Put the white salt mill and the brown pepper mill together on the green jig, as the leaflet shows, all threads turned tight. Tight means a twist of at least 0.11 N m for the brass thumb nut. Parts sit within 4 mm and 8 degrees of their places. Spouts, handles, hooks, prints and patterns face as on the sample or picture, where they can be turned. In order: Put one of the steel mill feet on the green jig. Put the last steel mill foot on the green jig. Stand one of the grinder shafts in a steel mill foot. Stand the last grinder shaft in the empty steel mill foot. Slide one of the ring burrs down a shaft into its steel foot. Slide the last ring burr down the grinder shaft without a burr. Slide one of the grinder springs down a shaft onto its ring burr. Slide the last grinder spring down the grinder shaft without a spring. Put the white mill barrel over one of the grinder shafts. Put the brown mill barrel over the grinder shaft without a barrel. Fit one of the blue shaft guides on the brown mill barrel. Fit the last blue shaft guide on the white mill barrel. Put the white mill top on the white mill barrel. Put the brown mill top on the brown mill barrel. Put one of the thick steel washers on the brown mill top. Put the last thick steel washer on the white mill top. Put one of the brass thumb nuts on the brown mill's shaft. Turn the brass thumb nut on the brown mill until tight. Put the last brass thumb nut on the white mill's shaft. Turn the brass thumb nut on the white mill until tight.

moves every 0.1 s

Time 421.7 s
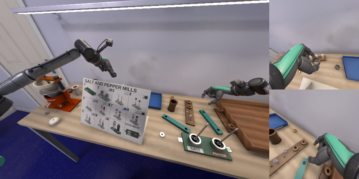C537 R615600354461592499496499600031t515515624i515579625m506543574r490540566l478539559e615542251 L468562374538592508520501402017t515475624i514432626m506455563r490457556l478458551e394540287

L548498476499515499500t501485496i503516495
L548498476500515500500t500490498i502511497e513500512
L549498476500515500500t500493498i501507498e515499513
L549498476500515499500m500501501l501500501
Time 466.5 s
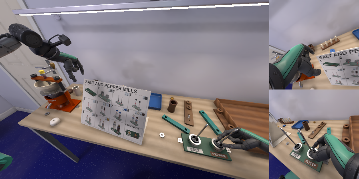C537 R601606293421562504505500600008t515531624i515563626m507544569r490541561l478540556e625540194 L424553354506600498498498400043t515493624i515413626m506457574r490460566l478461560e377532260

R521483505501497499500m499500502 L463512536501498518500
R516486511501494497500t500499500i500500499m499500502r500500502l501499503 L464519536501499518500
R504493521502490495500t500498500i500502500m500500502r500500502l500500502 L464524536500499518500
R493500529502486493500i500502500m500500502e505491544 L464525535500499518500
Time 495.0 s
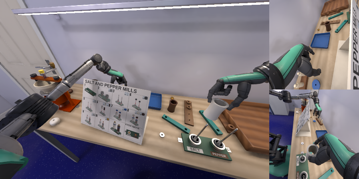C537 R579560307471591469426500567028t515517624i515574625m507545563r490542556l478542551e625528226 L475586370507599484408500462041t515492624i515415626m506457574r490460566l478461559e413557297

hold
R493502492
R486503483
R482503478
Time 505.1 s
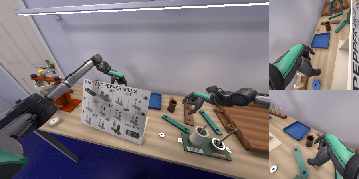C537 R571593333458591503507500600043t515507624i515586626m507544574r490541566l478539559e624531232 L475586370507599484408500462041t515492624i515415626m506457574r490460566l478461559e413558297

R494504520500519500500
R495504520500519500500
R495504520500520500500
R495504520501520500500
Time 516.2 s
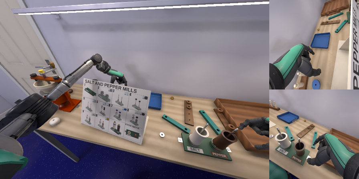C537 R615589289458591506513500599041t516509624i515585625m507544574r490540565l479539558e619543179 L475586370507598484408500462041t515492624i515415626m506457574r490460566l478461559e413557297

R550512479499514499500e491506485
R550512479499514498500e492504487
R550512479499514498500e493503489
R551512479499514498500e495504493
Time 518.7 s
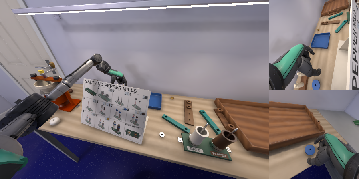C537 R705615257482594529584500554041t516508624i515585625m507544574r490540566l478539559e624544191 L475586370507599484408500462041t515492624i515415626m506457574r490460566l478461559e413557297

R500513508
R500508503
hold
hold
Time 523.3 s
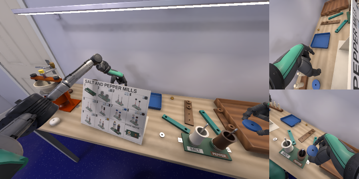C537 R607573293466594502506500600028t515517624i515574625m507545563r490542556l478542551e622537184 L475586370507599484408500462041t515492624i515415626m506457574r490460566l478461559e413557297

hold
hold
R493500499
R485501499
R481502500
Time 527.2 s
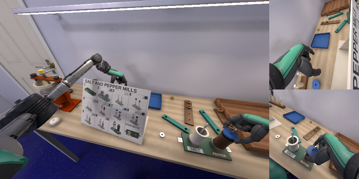C537 R597589293465594502506500600028t515517624i515574625m507545563r490542556l478542551e622537184 L475586370507599484408500462041t515492624i515415626m506457574r490460566l478461559e413557297

R500505500
R499505500
R499505500
R500500500
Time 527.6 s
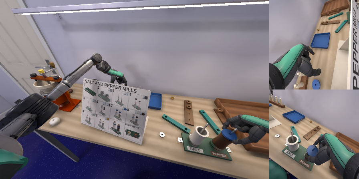C537 R597591293465594502506500600028t515517624i515574625m507545563r490542556l478542551e622537184 L475586370507599484408500462041t515492624i515415626m506457574r490460566l478461559e413557297

hold
R500500500
hold
hold
hold
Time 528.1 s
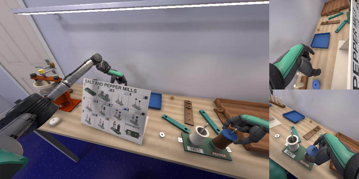C537 R597591293465594502506500600028t515517624i515574625m507545563r490542556l478542551e622537184 L475586370507599484408500462041t515492624i515415626m506457574r490460566l478461559e413557297

Rt500515498r500501499 L499499500
Rt500507499i501493499r500501500 L496498499500497500500
Rt500499500i500501500r500499500 L492495498500494500500
Rr500499500 L488493497500491500500
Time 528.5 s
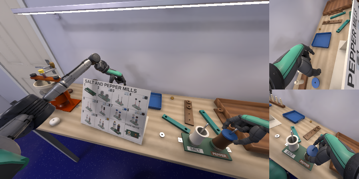C537 R597591293465594502506500600030t515516624i515575625m507545563r490542556l478542551e622537184 L473584369508599484410500457041t515492624i515415626m506457574r490460566l478461559e411557296

Rt500499500i500502500 L486493497500490500500
Rt500498500i500502500 L487494497500492500500
R501498500t500497500i500503500 L491495498500494500500
R508491500500499500500t500495500i500506500m500499505r500499504l500499501 L495497499
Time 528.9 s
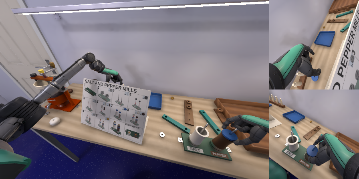C537 R597590293465594502506500600033t515514624i515578625m507545563r490542556l478542551e622537184 L468582368509599486415500447041t515492624i515415626m506457574r490460566l478461559e405557292

R514483500t500497500m500500506l501498505 L499499500
R509476502500502500500m500500506r500499507l500499503
R499471505500506500500t500499500i500502500m500500506l501498505
R483470509500509499500t500496500i500505500r500499503l500499504
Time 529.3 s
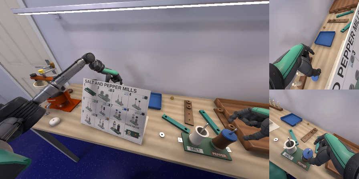C537 R599579294466594504511500599039t515510624i515583625m507544571r490540563l479540556e622537184 L468582368509599485415500447041t515492624i515415626m506457574r490460566l478461559e405557292

R471472511500510499500t500496500m499499504r500500502
R471477510500508500500i500503500r500500502l500500502
R479484507500506500500m500500501
R490492503l501500501
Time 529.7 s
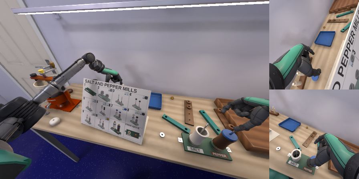C537 R589571298467594507521500598044t515507624i515587625m506543574r490540565l478539559e624535188 L468582368509598485415500447041t515492624i515415626m506457574r490460566l478461559e405557292

R497497501r500500501
hold
hold
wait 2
B499502497
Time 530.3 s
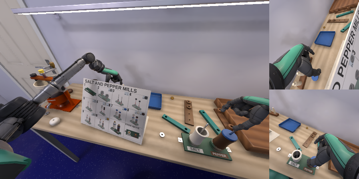C537 R588571298467594507521500598044t515507624i515587625m506544574r490540566l479539559e624535189 L468582368509598485415500447041t515492624i515415626m506457574r490460566l478461559e405557292

B497506488
B493513475
B490520461
B487527449
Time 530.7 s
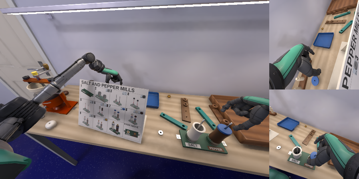C537 R588571298466594507521500598044t515507624i515587625m506544574r490540566l479539559e623535189 L468582368509599485415500447041t515492624i515415626m506457574r490460566l478461559e404557292

B485532440
B483536433
B482539427
B481540424
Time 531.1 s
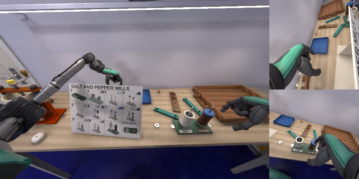C537 R588571298467594507521500598044t515507624i515587625m506544574r490540566l479539559e623535189 L468582368509599485415500447041t515492624i515415626m506457574r490460566l478461559e405557292

B482540424
B482539426
B483536431
B485532438
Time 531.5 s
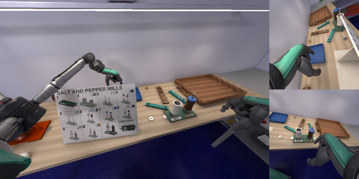C537 R588571298467594507521500598044t515507624i515587625m506544574r490540566l479539559e621535186 L468582368509599485415500447041t515492624i515415626m506457574r490460566l478461559e405557294

B487527448
B489521459
B492514472
B496508485
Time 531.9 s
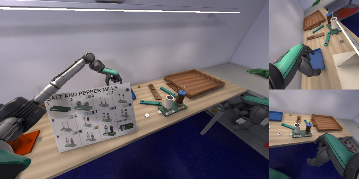C537 R589571298467594507521500598044t515507624i515587625m506544574r490540566l479539559e624535189 L468582368509598485415500447041t515492624i515415626m506457574r490460566l478461559e406557292

hold
hold
hold
hold
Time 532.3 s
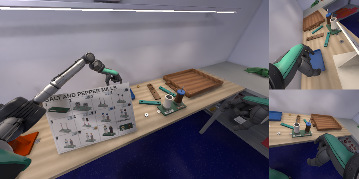C537 R588571298467594507521500598044t515507624i515587625m506544574r490540566l479539559e624535189 L468582368509598485415500447041t515492624i515415626m506457574r490460566l478461559e405557292

hold
L489493492
L478487485
L468481478
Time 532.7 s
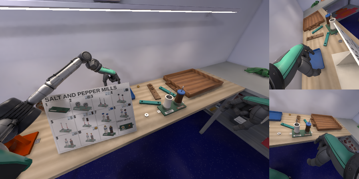C537 R588571298467594507521500598044t515507624i515587625m506544574r490540566l479539559e624535189 L464579365509599486415500447041t515492624i515415626m506457574r490460566l478461559e401556289

L463478474500499500500
L459478473
L457481474
L454489478
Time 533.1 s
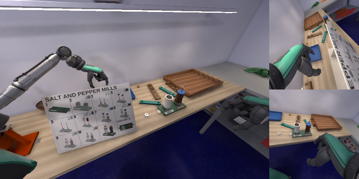C537 R588571298467594507521500598044t515507624i515587625m506544574r490540566l479539559e624535189 L447571355510599486416501446041t515492624i515415626m506457574r490460566l478461559e388550278

L452499482
L450509488
L450516492
L454524497
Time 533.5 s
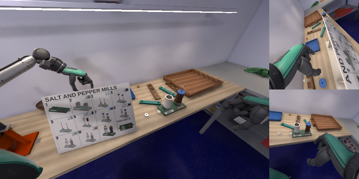C537 R588571298467594507521500598044t515507624i515587625m506544574r490540566l479539559e624535189 L426574349510598486416501446041t515492624i515415626m506457574r490460566l478461559e379542265

L459531502500499501500
L466539506
L472545508
L476547509
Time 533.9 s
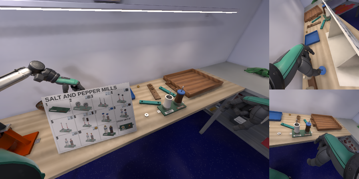C537 R588571298467594507521500598044t515507624i515587625m506544574r490540566l479539559e624535189 L410590351510598486417500445041t515492624i515415626m506457574r490460566l478461559e379543264

L478546509e508519511
L482537508e508516510
L487526505e506512508
L494514502
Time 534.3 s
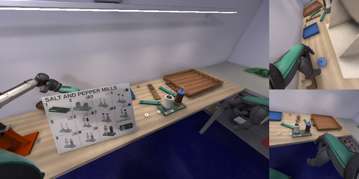C537 R588571298467594507521500598044t515507624i515587625m506544574r490540566l479539559e624535189 L403605354510598485417500445041t515492624i515415626m506457574r490460566l478461559e382551268

L498504501
L500500500
L500500500500500500500
hold
hold
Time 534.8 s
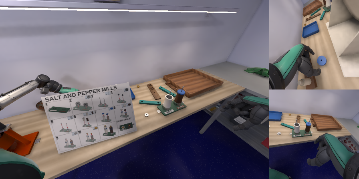C537 R588571298467594507521500598044t515507624i515587625m506544574r490540566l479539559e624535189 L402608354510598486417500445041t515492624i515415626m506457574r490460566l478461559e382551268

hold
L504507498
L507516496
L509521496
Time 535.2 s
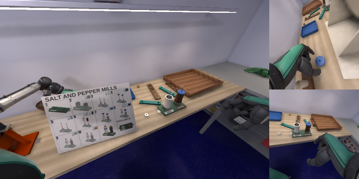C537 R588571298467594507521500598044t515507624i515587625m506544574r490540566l479539559e624535189 L404612353510598486417500445041t515492624i515415626m506457574r490460566l478461559e382552268

L509521496
L506519497
L503515498
L501508499
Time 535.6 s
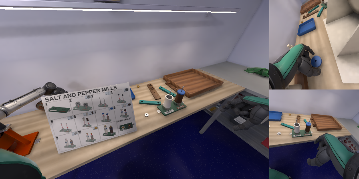C537 R588571298467594507521500598044t515507624i515587625m506544574r490540566l479539559e624535189 L407619352510598486417500445041t515492624i515415626m506457574r490460566l478461559e383554267

hold
L500500500
Lt500497500i500502500
Lt500495500i500505500
Lt500495500
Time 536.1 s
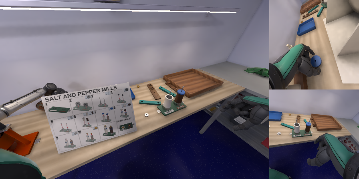C537 R588571298467594507521500598044t515507624i515587625m506544574r490540566l479539559e624535189 L407620352510598486417500445036t515489624i515418626m506457574r490460566l478461559e383555267

Lt500496500i500505500
Lt500496500i500505500
Li500505500
Lt500496501i500505500
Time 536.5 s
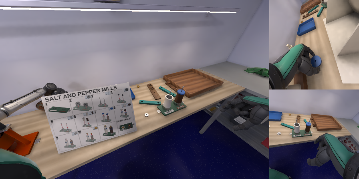C537 R588571298467594507521500598044t515507624i515587625m506544574r490540566l479539559e624535189 L407620352510598486417500445030t515485624i515424626m506457574r490460566l478461559e383555267

Li500505500
Lt500499500i500503500
Lt501492499i501508499m500500499r500500498l501500499
Lt501486497i501514497m500500497r500500497l501500497
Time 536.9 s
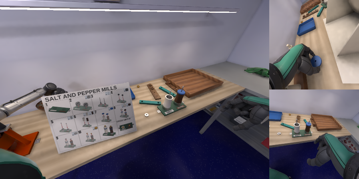C537 R588571298467594507521500598044t515507624i515587625m506544574r490540566l479539559e624535189 L407620352510598486417500445028t515484625i515425626m506457574r490460566l479461559e383555267

Lt501484497i502516496
Lt501483497i502517496m500500497r500500497l501500497
Lm500500497r500500497
Lm500500497l500500498
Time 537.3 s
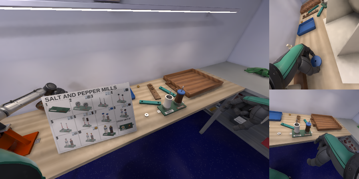C537 R588571298467594507521500598044t515507624i515587625m506544574r490540566l479539559e624535189 L407620352510598486417500445027t515483624i516427625m506456569r490460561l479461555e383555267

Lm500500497r500500497l500500498
hold
L500497500t501482497m500500497r500499497l500499498
L501486500
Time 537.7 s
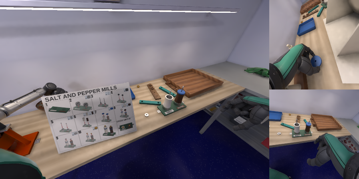C537 R588571298467594507521500598044t515507624i515587625m506544574r490540566l479539559e624535189 L407619352510598486417500445027t515483624i516427625m506456566r490460558l479460553e383555267

L502472500m500500497l500499498
L504458500m500499498r500499498
L506450500500499500500
L509447500499498500500
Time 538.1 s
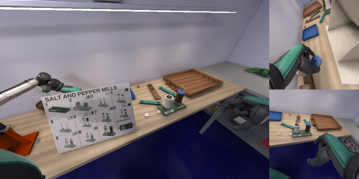C537 R588571298467594507521500598044t515507624i515587625m506544574r490540566l479539559e624535189 L408604352510599486417500444027t515483624i516427625m506456564r490459556l478459551e380548265

L514449500499497500500m500499499r499498499l500499499
L525456501500495500500
L537464501500494500500
L543468501500493499500
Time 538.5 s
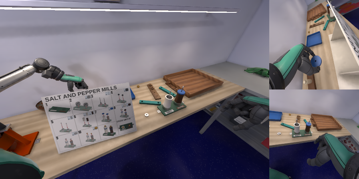C537 R588571298467594507521500598044t515507624i515587625m506544574r490540566l479539559e624535189 L421583353510599486422499438027t515483624i516427625m506455563r490457556l478458551e379543265

L544469501500492499500
L544470501500491499500e505501511
L544470502500491500500e508504515
L545470502500492500500e511507519
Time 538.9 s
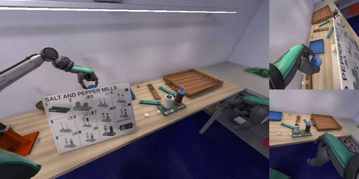C537 R588571298467594507521500598044t515507624i515587625m506544574r490540566l479539559e624535189 L440570353512599488430499429027t515483624i516427625m506455563r490457556l478458551e381544269

L545469501500492499500
L544470501500492499500
L544469501500492499500
L544470501500492499500
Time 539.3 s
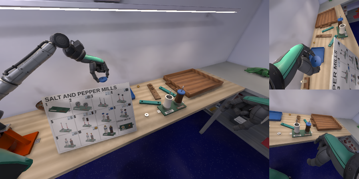C537 R588571298467594507521500598044t515507624i515587625m506544574r490540566l479539559e624535189 L456558354514598489438500422027t515483624i516427625m506455563r490457556l478458551e388547279

L544470501500492500500
L545471501500492500500
L547473501500491500500
L549480502500491499500
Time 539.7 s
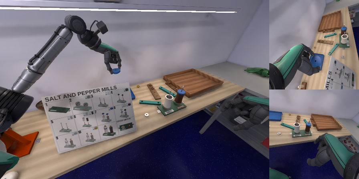C537 R588571298467594507521500598044t515507624i515587625m506544574r490540566l479539559e624535189 L478544354515598491449500414027t515483624i516427625m506455563r490457556l478458551e401546293

L551489502500490499500
L551502501500490500500
L551512501500491500500
L548521501500492500500e530503513
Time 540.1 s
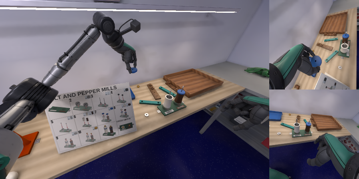C537 R588571298467594507521500598044t515507624i515587625m506544574r490540566l479539559e624535189 L500546355516598493462499408027t515483624i516427625m506455563r490457556l478458551e416545302

L546527501501492500500e528505510
L545529501501491500500
L545529500500491499500
L545529500500492500500
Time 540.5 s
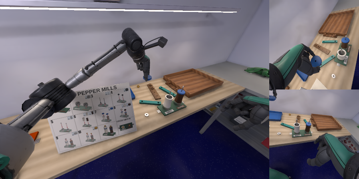C537 R588571298467594507521500598044t515507624i515587625m506544574r490540566l479539559e624535189 L520559355517598495474499404027t515483624i516427625m506455563r490457556l478458551e430548306

L546529501500492500500
L546528501500492500500
L543528500500492500500
L535523500501493500500
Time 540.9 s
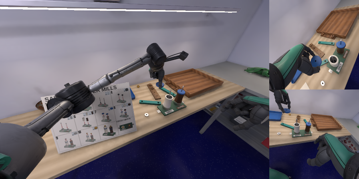C537 R588571298467594507521500598044t515507624i515587625m506544574r490540566l479539559e624535189 L539571355517599496485499401027t515483624i516427625m506455563r490457556l478458551e447551307

L525516500501495500500
L513508500
hold
L499500501
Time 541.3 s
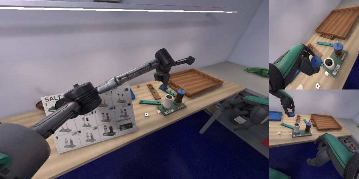C537 R588571298467594507521500598044t515507624i515587625m506544574r490540566l479539559e624535189 L544574355517599498488500401027t515483624i516427625m506455563r490457556l478458551e453552306

Le498497501
hold
hold
hold
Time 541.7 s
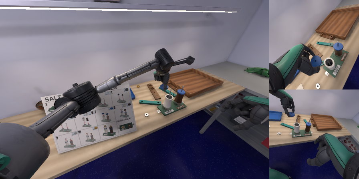C537 R588571298467594507521500598044t515507624i515587625m506544574r490540566l479539559e624535189 L544574355517599498488500401027t515483624i516427625m506455563r490457556l478458551e453551307

L507499498
L515500497
L520500496
L519501496500499500500
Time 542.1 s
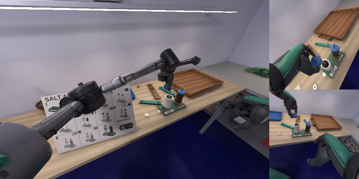C537 R588571298467594507521500598044t515507624i515587625m506544574r490540566l479539559e624535189 L549574355517599498488500401027t515483624i516427625m506455563r490457556l478458551e458550306

L516502496
L512503497
L506502498
hold
